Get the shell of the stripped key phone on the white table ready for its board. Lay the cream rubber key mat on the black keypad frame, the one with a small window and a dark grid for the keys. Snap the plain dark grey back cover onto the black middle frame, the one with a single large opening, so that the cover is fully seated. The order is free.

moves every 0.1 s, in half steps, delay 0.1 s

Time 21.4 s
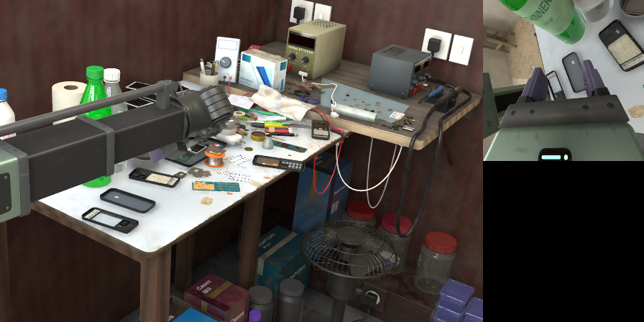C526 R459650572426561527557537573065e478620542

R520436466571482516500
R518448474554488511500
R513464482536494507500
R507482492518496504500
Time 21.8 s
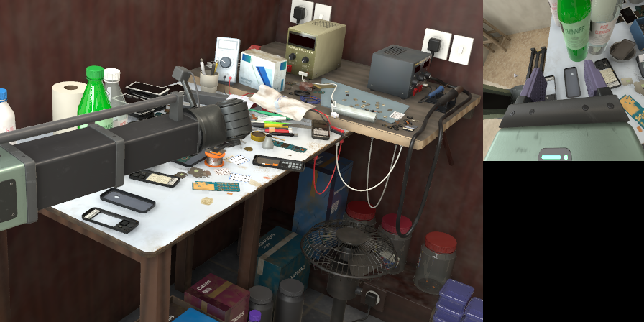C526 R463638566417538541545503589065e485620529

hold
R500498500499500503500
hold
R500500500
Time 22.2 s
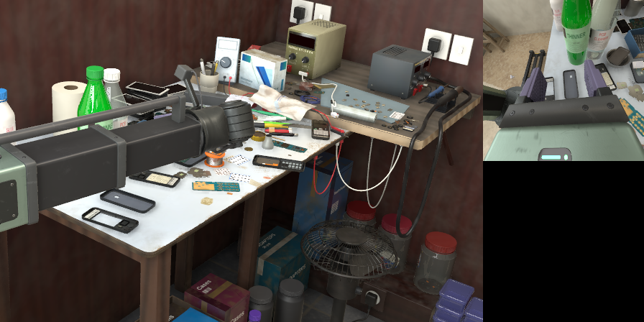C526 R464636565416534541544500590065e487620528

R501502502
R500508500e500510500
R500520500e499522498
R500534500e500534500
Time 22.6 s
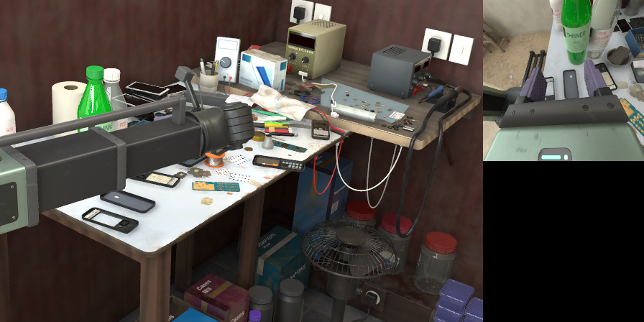C526 R464638565416534541544500590065e487621528

R500548500e498540501
R500556500e497544499
R500554500e498542501
R500550500e500542500
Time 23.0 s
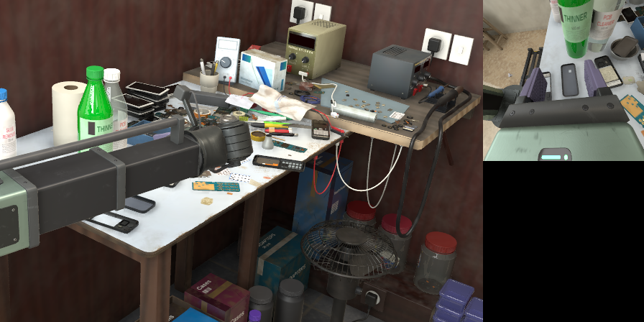C526 R464648565416536541544500590065e486629528

R500550500e500542500
R500550500e500542500
R500550500e500542500
R500548500e500542500
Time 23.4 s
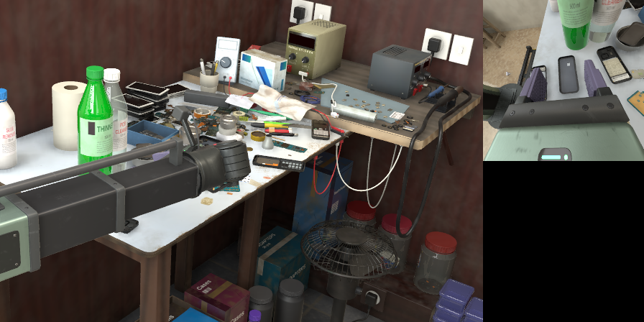C526 R464658565416536541544500590065e486639528

R500546500e500542500
R500540500e502542499
R500528500e502534499
R500512500
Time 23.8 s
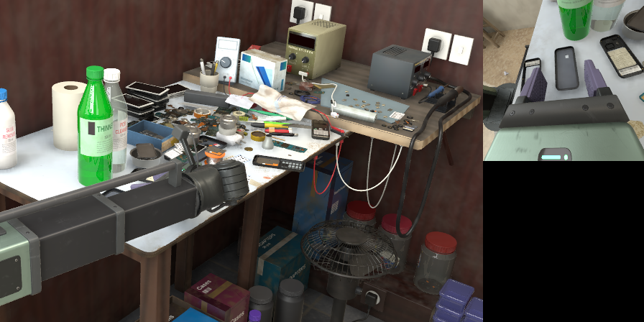C526 R464667565416534541544500590065e487649528

hold
hold
hold
hold
R495508503500500496500
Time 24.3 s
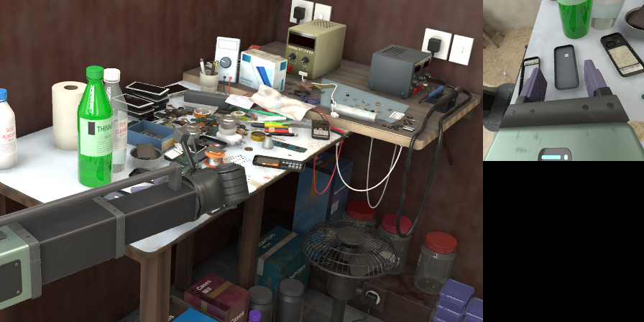C526 R464668565416534541544500590065e487651528

R490516506498500492500
R487522505493500488500
R487526505492500486500
R491520505495500487500
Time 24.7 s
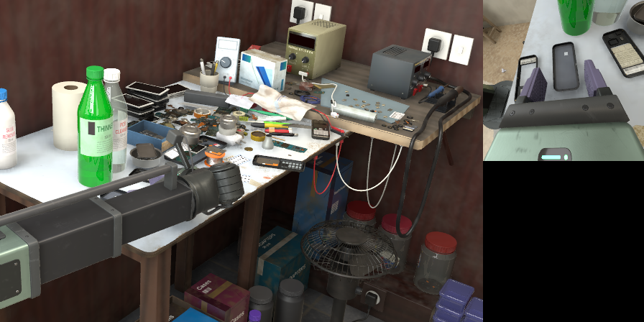C526 R462671566418540540544500590065e484651529

R497514502495500491500
hold
R500502500
R500502500502500499460
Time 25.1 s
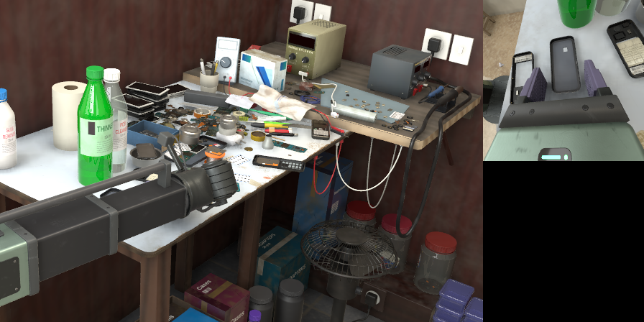C526 R460674566421547539544500590065e482651530

R500500500502500499460
R500500500500500500460
hold
R500500500500500500460
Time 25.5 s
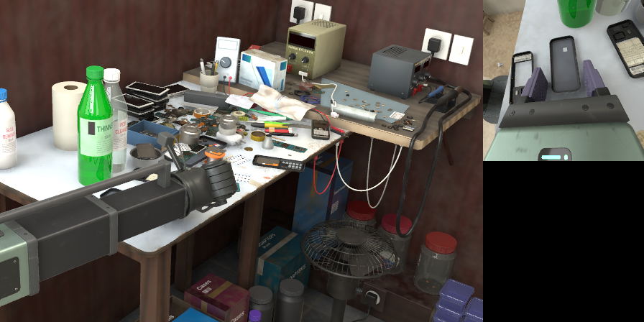C526 R460674566421547539544499590054e482651530

R500500500500500500490
R500498500501500502490
R503490498502500508490
R509480495505500513500
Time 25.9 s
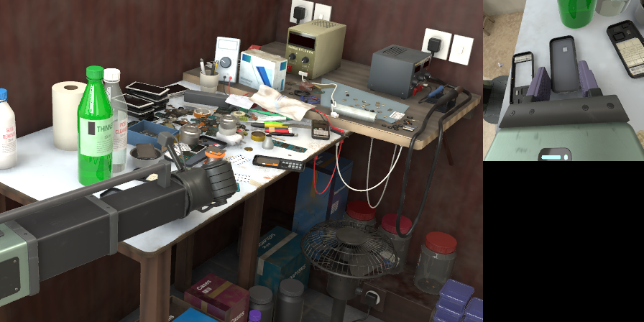C526 R460673566420546539544499590049e482651530

R515474494509500516500
R517472493509500516500
R510482494506500510500
hold
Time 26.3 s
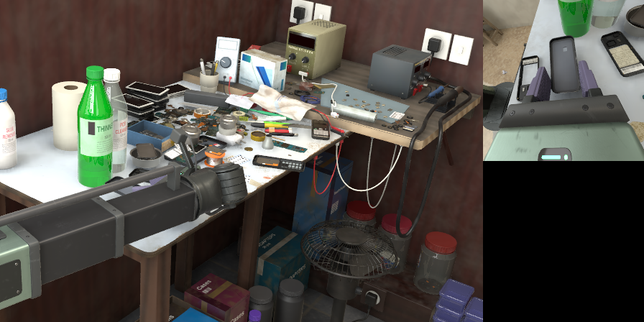C526 R464668565416535542544499590049e486651528

hold
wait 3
R503496501511498499500
R505490502523496496500
R508482502540494494500
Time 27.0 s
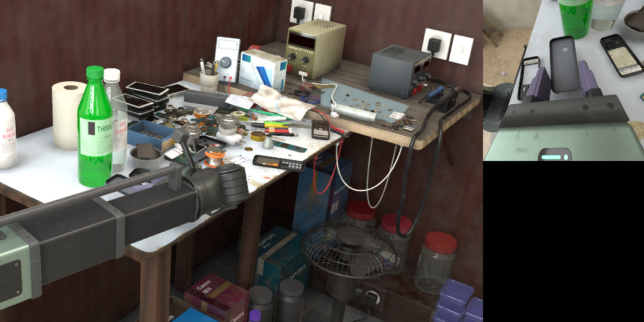C526 R464667565416533542543496590049e487651527

R512474500556494490500
R513468499565496485500
R516464500568496483500
R520464498570498482500
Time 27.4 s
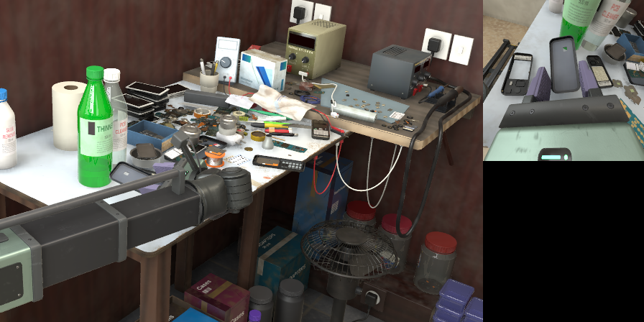C526 R466662565416523550537457582049e489651524

R521464497570500482500
R520462496569502480500
R520462496569506480500
R522462495568510478500
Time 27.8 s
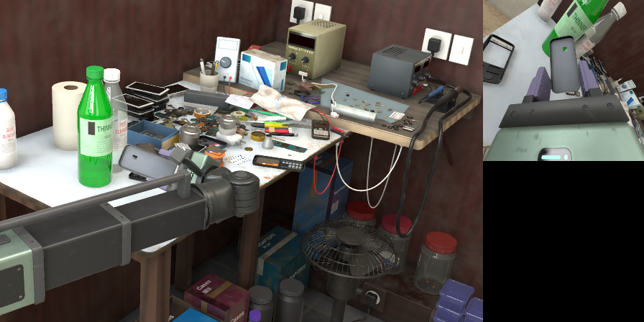C526 R471654564418506557527416547049e492651520

R526464493567512477500
R526464490565512478500
R525462488564514476500
R526462485564516476500
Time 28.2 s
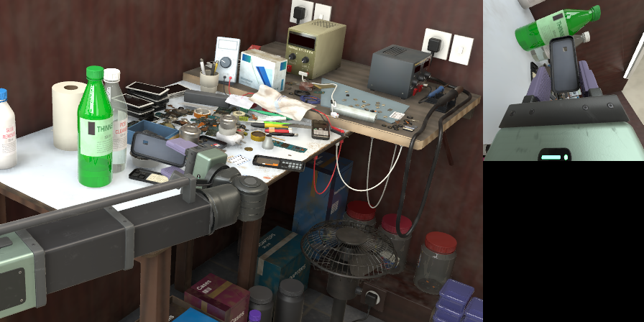C526 R476646563423490563511401497049e494651517

R526464481563516474500
R524468477563516474500
R522468474563514474500
R524468473562516472500
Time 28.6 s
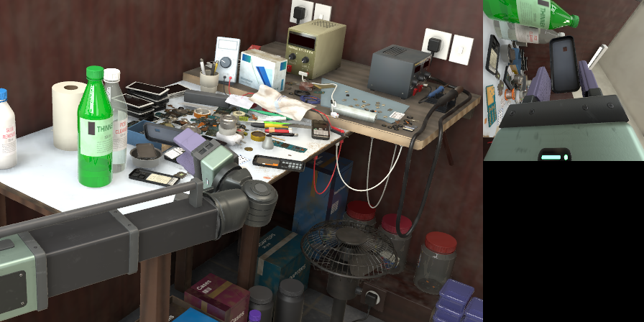C526 R482638558427474563487414450049e497651513

R526468472562518472500
R525470470562518472500
R525472470562520475500
R523472471560522476500
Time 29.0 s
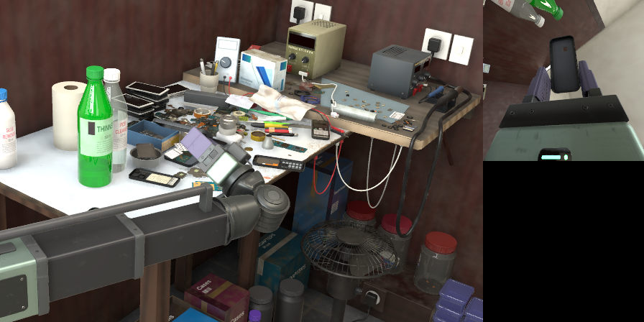C526 R487632552428460557463453420049e502651510

R521476472555522479500
R517482477540518485500
R510488485526512490500
R505494493513506495500
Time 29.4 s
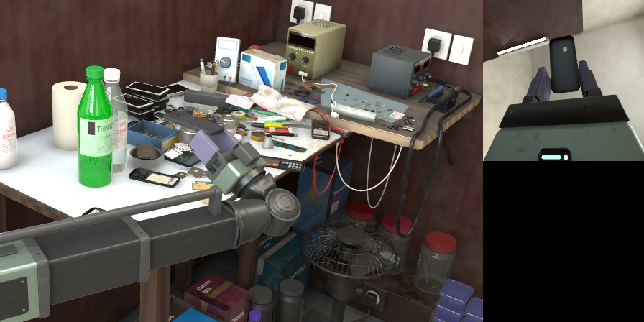C526 R492627546429450550445493417049e505651508

hold
hold
hold
R498502501
R500508500e501508502
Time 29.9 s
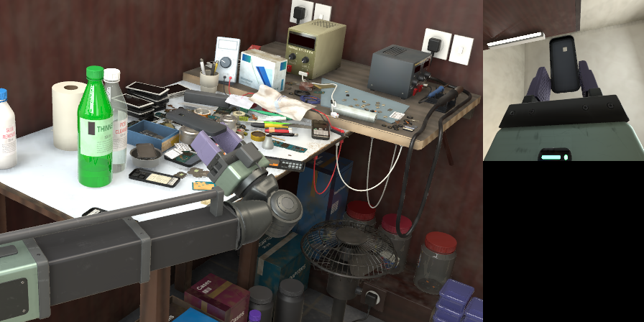C526 R493626545430449549443499418049e506651508

R500520500e501520502
R501532502e501532502
R500542500e501538502
R500550500e502542499
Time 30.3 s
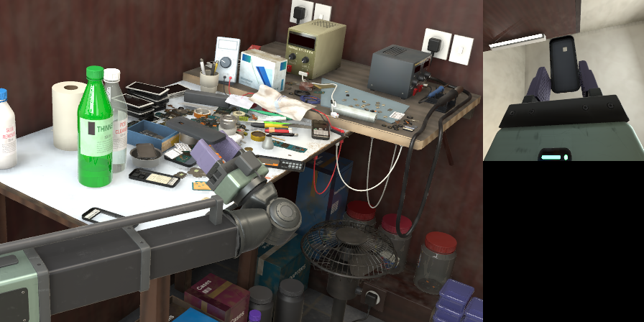C526 R493632545430449549443499418049e506655508

R500556500e504544500
R500554500e504542500
R500550500e501542502
R500550500e501542502
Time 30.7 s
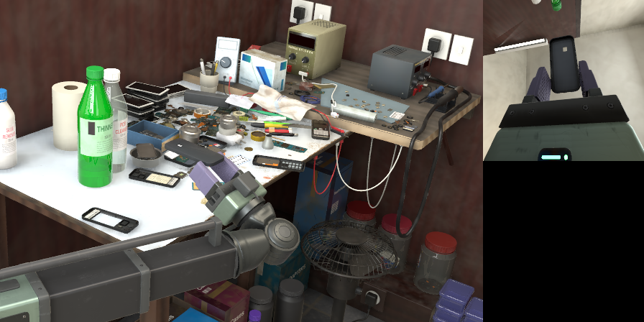C526 R493642545429450550443499418049e506665507

R500550500e501542502
R500548500e501542502
R500548500e501542502
R500550500e501542502
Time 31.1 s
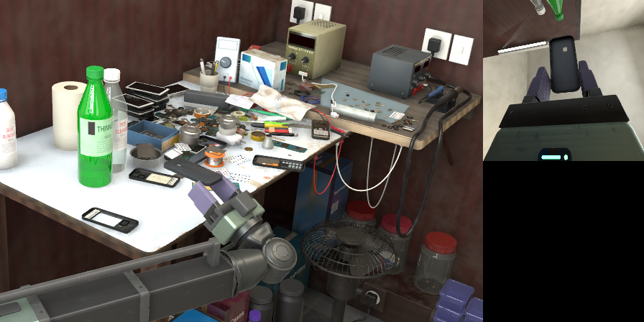C526 R493652545429450550443499418049e506675507

R500550500e501542502
R500550500e501542502
R500550500e501542502
R500550500e501542502
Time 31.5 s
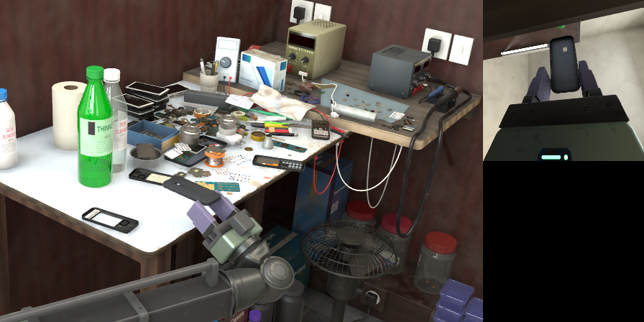C526 R493662545429450550443499418049e506685507

R500550500e501542502
R500550500e501542502
R500548500e501542502
R500542500e499542503
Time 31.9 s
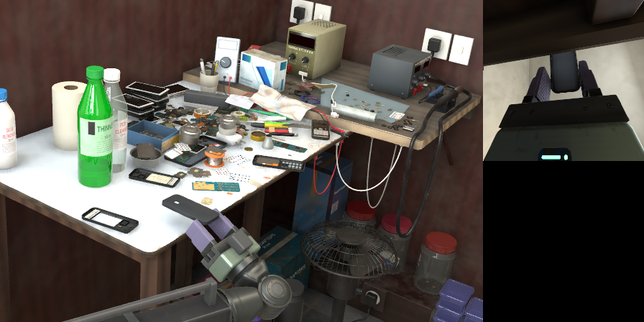C526 R493672545429451550443499418049e506695507

R500532500e497538504
R500520500e499524503
hold
hold
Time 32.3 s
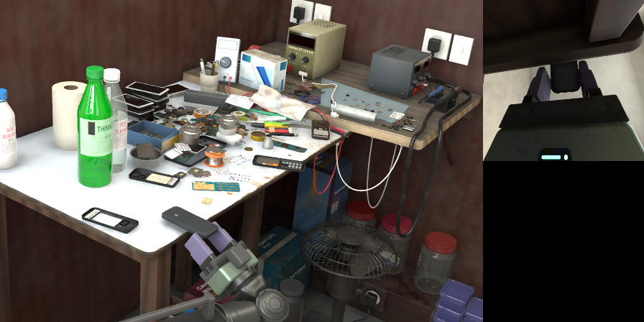C526 R493678545430449549443499418049e506703508

hold
hold
R497502502499500498500
R491506505500498496500
R490508506500498496500
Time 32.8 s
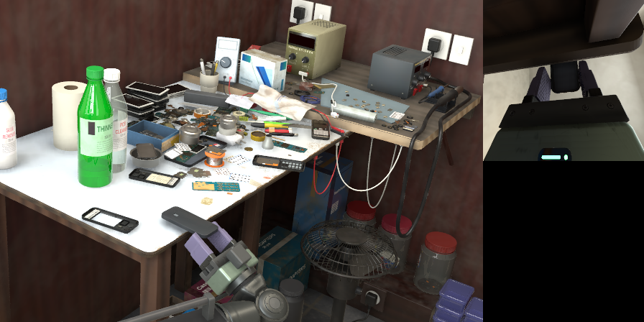C526 R492679545429449549443499418049e506703508

R491508505497500495500
R495510503497500495500
R498508501497500495515
hold
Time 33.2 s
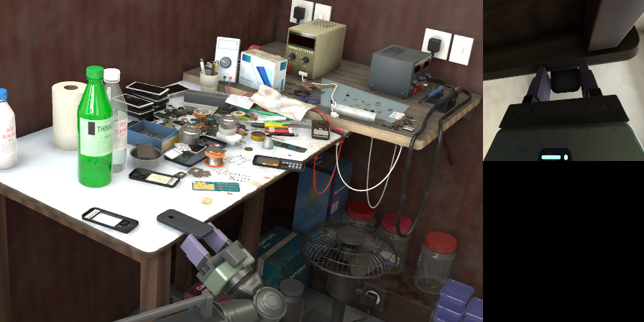C526 R491680546427453549444501417049e505703509

hold
R500502500
hold
hold
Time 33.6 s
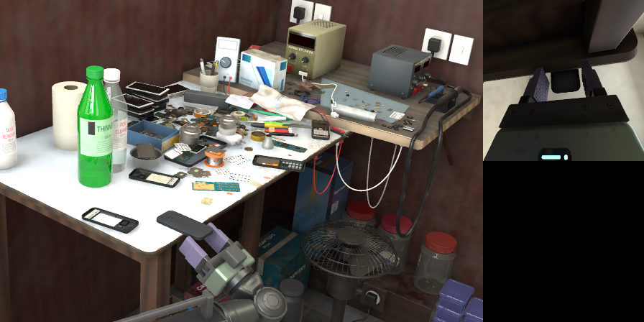C526 R491681546427454550444501417063e505703508

R502500499
R513500490
R526500481
R531500478
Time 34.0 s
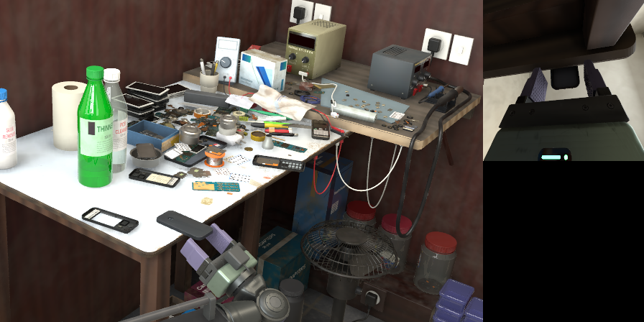C526 R493681545427454550444501417064e506703508

R531500481
R519500489
R505500497
hold
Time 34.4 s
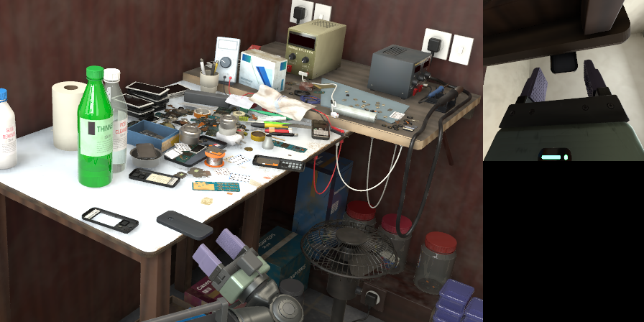C526 R498681541427454550444501417064e512703505

hold
R500498500
R500492500e499494498
R500484500e499484498
R500474500e499474498
R500466500e499466498
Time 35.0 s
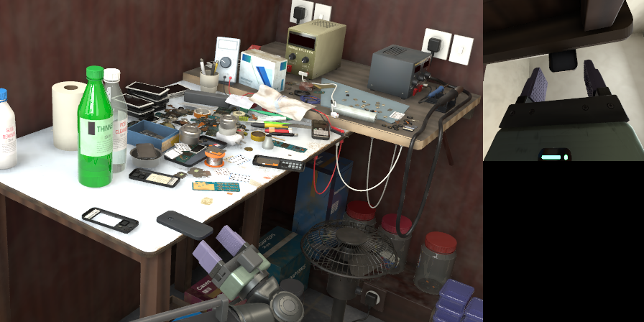C526 R498678541427454550444501417064e512701505

R500458500e497460499
R500452500e497458499
R500446500e496458500
R500444500e496458500
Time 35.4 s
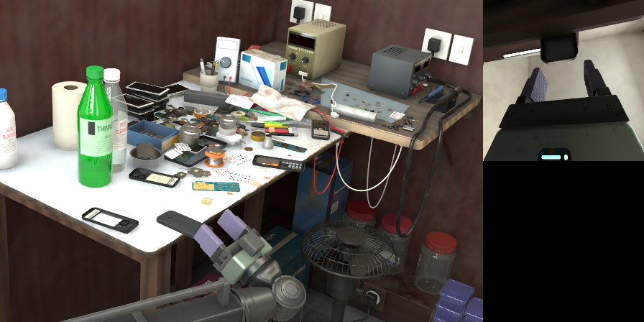C526 R498669541427453550444501417064e512693505

R500446500e496458500
R500450500e497458499
R500452500e499458498
R500450500e497458499
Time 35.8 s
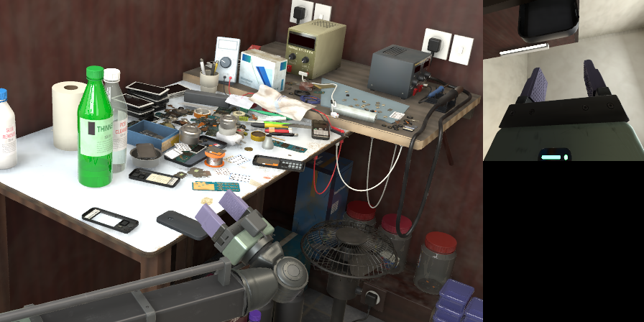C526 R498658541427452549444501417064e512683505

R500448500e497458499
R500450500e497458499
R500450500e497458499
R500450500e497458499
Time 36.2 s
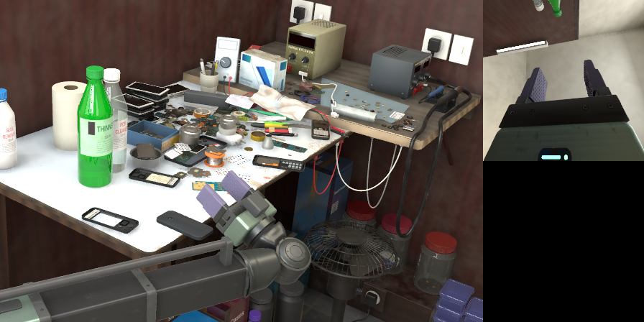C526 R498648541427452549444501417064e512673505

R500450500e497458499
R500450500e497458499
R500452500e499458498
R500452500e499458498
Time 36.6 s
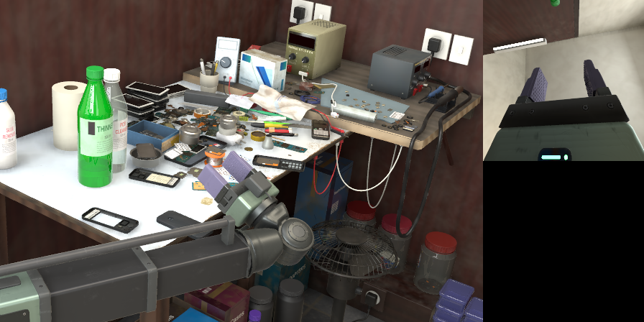C526 R498638541427452549444501417064e512663505

R500450500e497458499
R500450500e497458499
R500450500e497458499
R500450500e497458499
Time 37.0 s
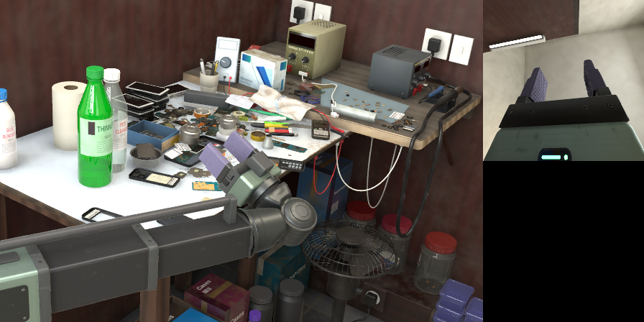C526 R498628541427452549444501417064e512653505

R500450500e499458498
R500452500e499458498
R500454500e499458498
R500458500e501458497
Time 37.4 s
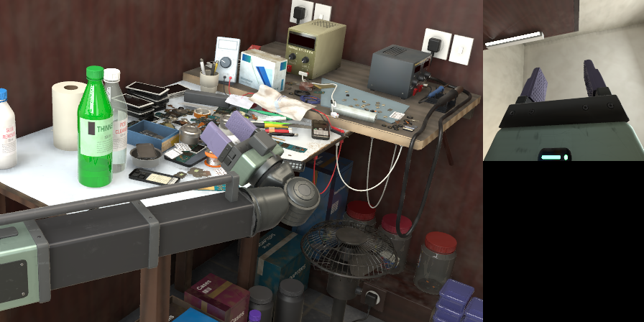C526 R498618541427453549444501417064e512643505

R500466500e501462497
R500476500e499474498
R500488500e499488498
hold
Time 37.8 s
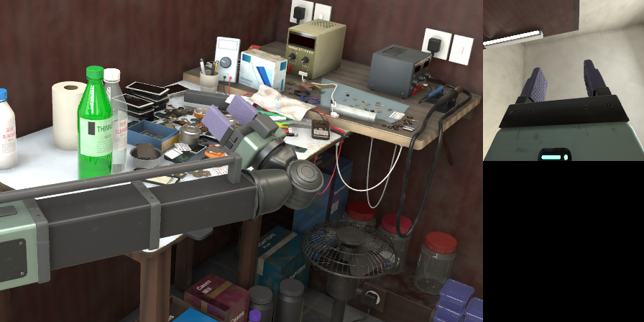C526 R498612541427454550444501417064e512634505

hold
R497506506489498504500
R492514514473494508500
R487526521455490514500
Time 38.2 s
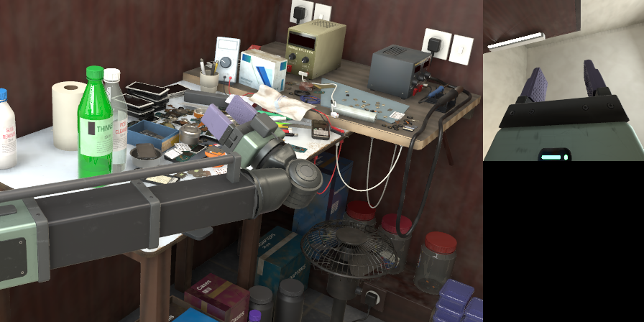C526 R497613542427456552445494417064e512634504

R486536528439488518500
R483544532429488521500
R482548530426490523500
R485550527425496526500
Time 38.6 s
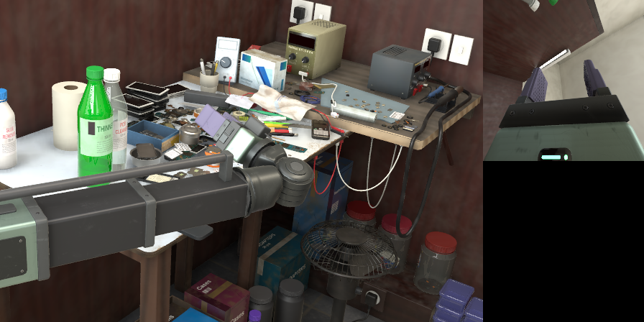C526 R494621549427473562457447427064e508634505

R486554524425498526500
R484556520425498526500
R484556516426500527500
R483556511424502528500
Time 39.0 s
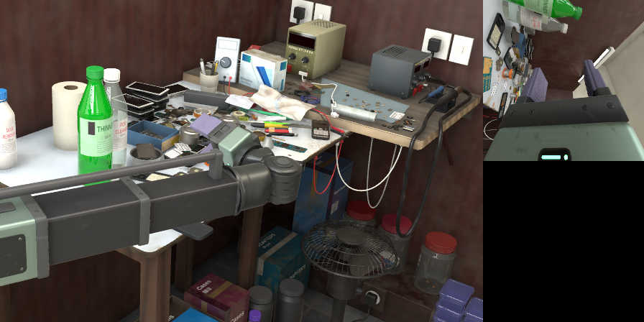C526 R490632554429496570474408469064e504634506

R483558507423502527500
R484558504423504527500
R486556503423510527500
R488554500424514524500
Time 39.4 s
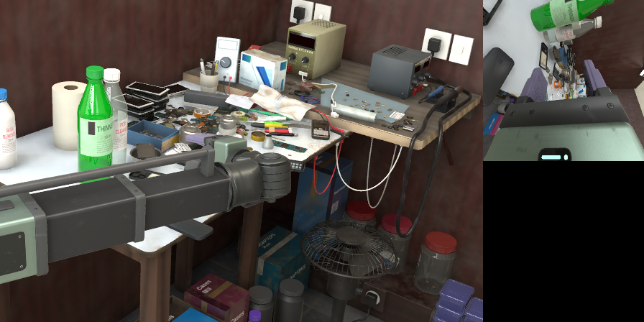C526 R487645555429522567496404527064e501634509

R491554496426518523500
R492552493427522520500
R493550492427526520500
R497550490427530517500
